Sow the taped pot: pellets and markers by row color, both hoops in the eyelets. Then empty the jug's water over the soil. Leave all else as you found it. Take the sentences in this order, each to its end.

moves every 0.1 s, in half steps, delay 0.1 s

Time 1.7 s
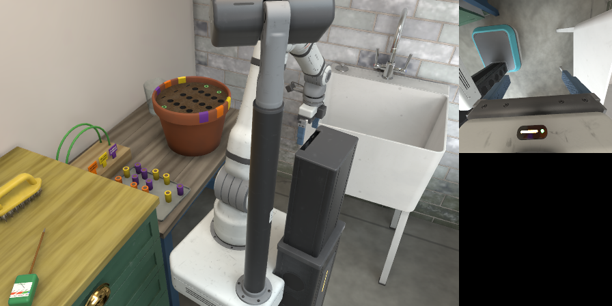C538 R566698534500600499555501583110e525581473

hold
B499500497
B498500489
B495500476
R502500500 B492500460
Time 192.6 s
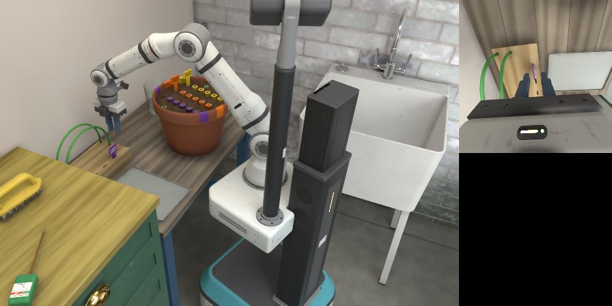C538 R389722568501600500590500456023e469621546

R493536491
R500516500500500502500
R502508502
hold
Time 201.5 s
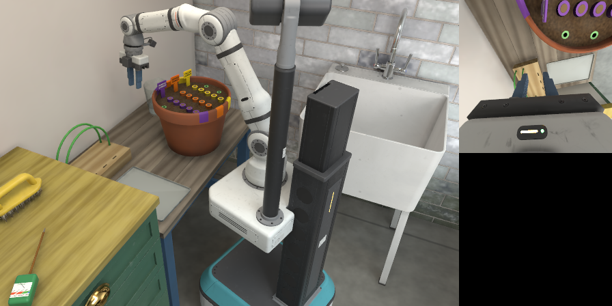C538 R406688596492599489581500441030e489610555

R414516424489488510500
R414516426487488508500
R416516427487490508500
R414520428487490508500
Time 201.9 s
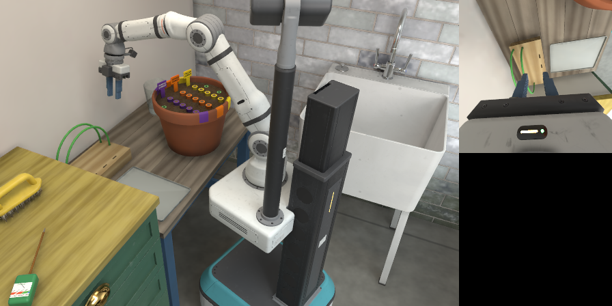C538 R388691581488597480585499448030e480615554

R416520426487490508500
R418526427487488508500
R421534431487490508500
R437544445491492505500
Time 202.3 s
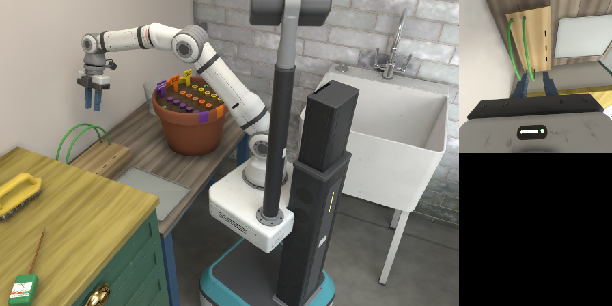C538 R371696566486595471589499454030e468624552

R456552460493494505500
R477546479
R493532495
R500516500
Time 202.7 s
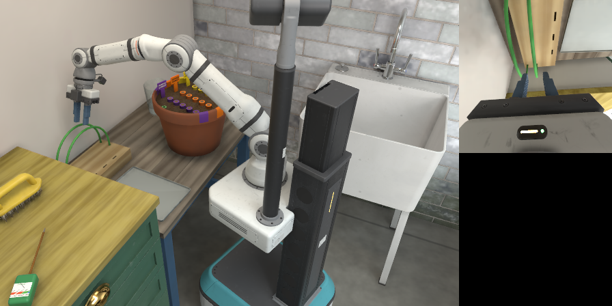C538 R363706559484593466591500458030e460631551

hold
R500502500
hold
hold
R500508498
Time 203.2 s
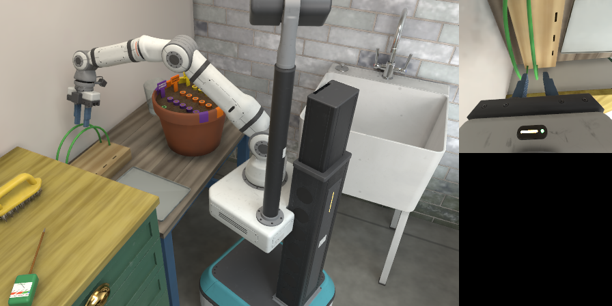C538 R364707559484593466590500457030e460631551

R497518496500498500500
R497530494
R497538496
R500536498
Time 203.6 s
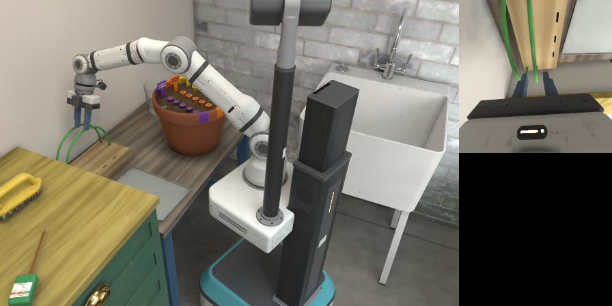C538 R363712558484593466591500458030e459633551

R500526500
R500512500
hold
hold
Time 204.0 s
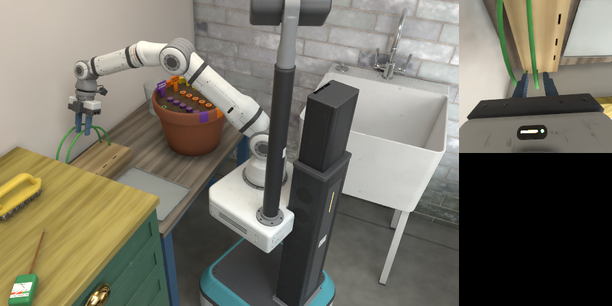C538 R363716558484593466591500458030e458634552

R500500500500500500469
hold
hold
hold
hold
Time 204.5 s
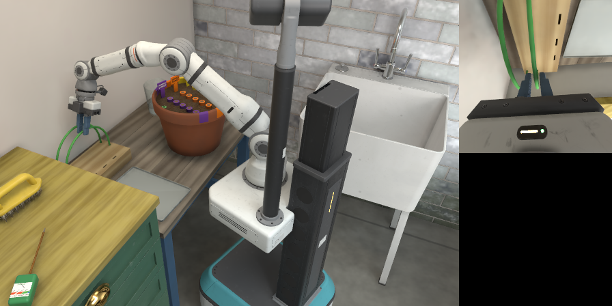C538 R363716558484593466591500458012e458634552

hold
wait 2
R502486500
R502470500
R500442500
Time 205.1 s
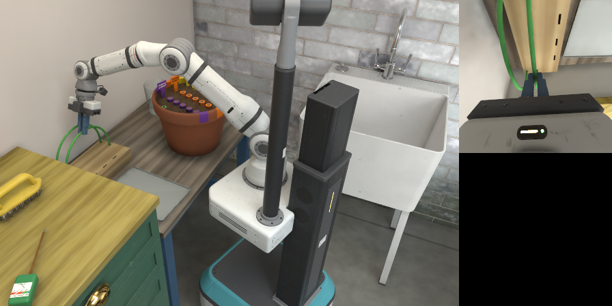C538 R363716558484593466591500458006e458634551

R500420500
R502398500
R504388499
R510382502
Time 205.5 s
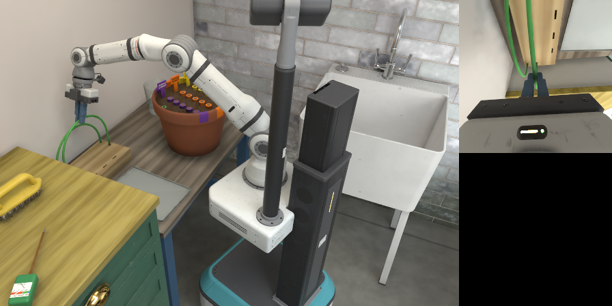C538 R363701558484593466591500458006e460631551

R519386507
R533390515500502500500
R545396520500504500500
R560406525500506500500
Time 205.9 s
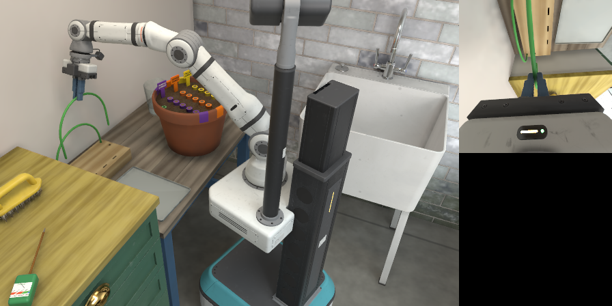C538 R366678560484593466591500458006e465626550

R571416532500506500500
R585432538500506500500
R591444541500506498500
R598458544500508498500
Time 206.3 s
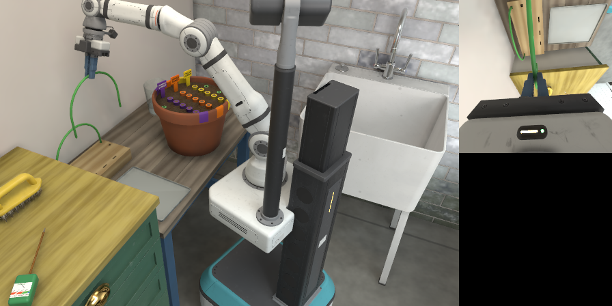C538 R380661566482593467589501454006e477616551

R600468546500508500500
R604478547500510500500
R606484547502510500500
R606490549502510498500
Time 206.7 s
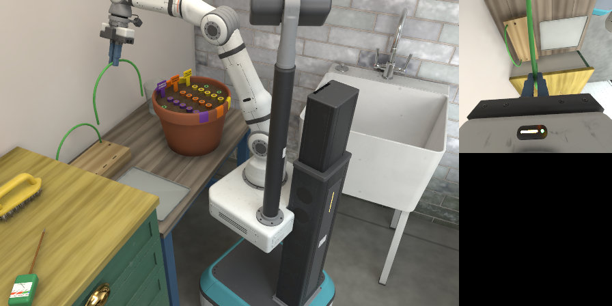C538 R400654575480592467586500449006e494607549

R604492549500508498500
R604490549500508498500
R604490547500508500500
R606492547502508500500
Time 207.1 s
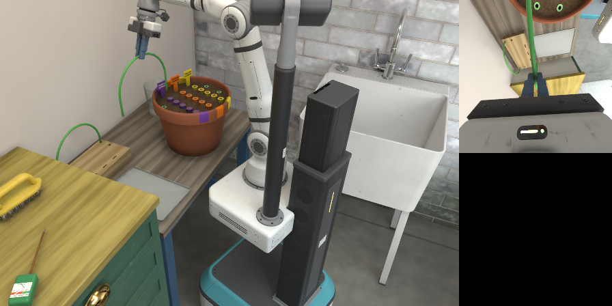C538 R422652585478593469582500443006e508601546

R606494549502510498500
R604498549500510498500
R604502549500508498500
R604510547500508500500
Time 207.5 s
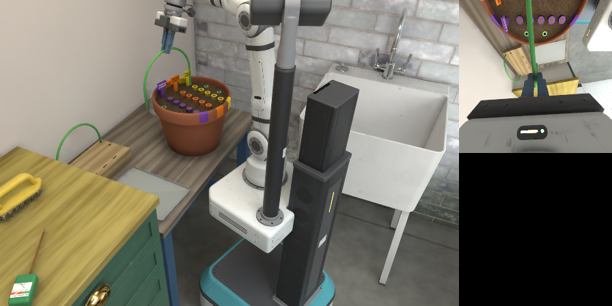C538 R443651595476593471578500438006e519599542

R600520546502508500500
R583538540500508498500
R561550531500506498500
R533550517
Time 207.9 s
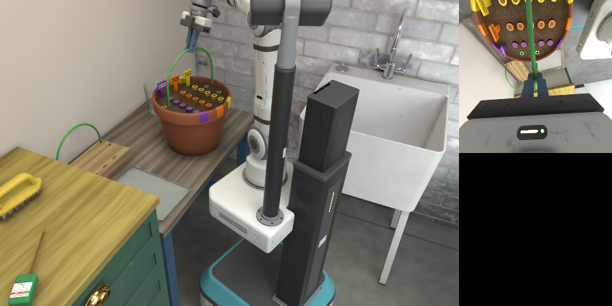C538 R463654604474593472575500433006e525598540

R513534506
R500518500
R498508502
hold
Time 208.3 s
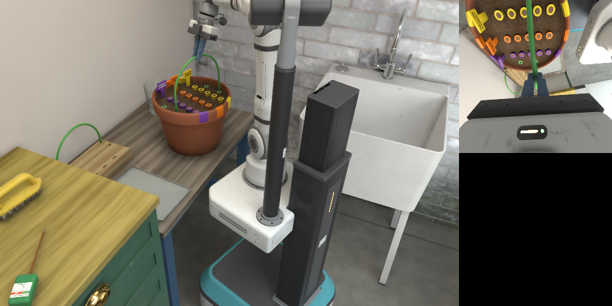C538 R467662606475593472574500432006e526598540

R500500500
hold
hold
R502506500502500500500
R502512502502500502500
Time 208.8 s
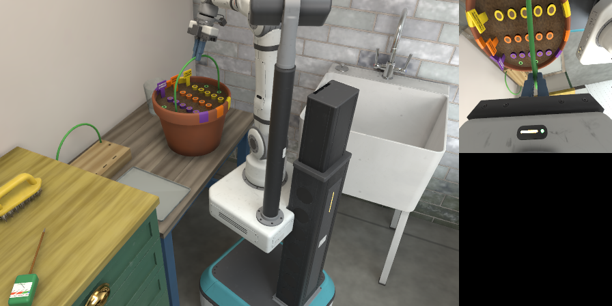C538 R467663606475593472574500432006e525598540

R502518500
R500520502
R500528500
R500536500
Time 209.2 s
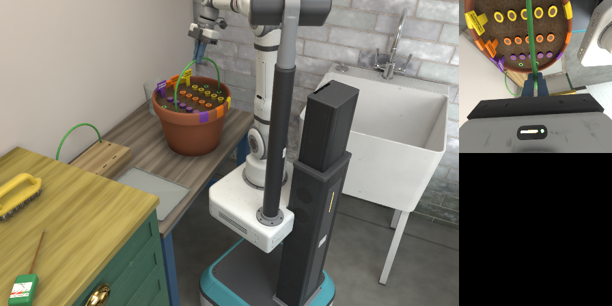C538 R467666606474593473574501433006e526598540

R498538500
R498532500
R498526500
R500522500
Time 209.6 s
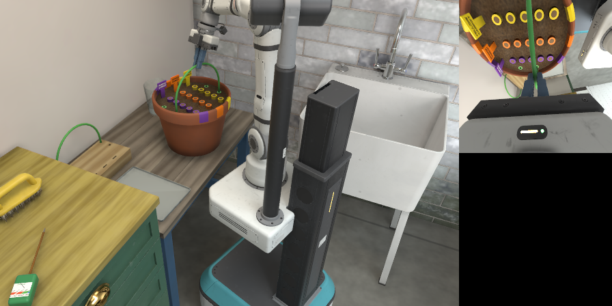C538 R467672607474593473574501432006e525598541

hold
R498522500
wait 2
R498510500
R498502500500500498523
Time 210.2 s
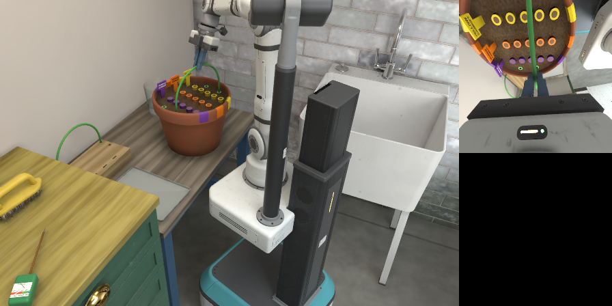C538 R468672606474593474574502433006e525598541

R498500500
hold
hold
hold
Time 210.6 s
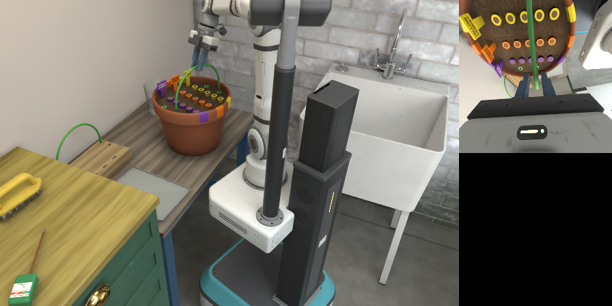C538 R467672606474593473574501433028e525598541

hold
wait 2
R500486500
R500470500
R491442495
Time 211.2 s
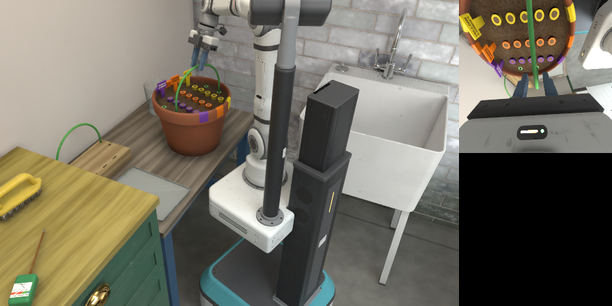C538 R467671606474593473574501433029e525598541

R478426491
R444434478500496500500
R414460468498492500500
R393492461498492500500
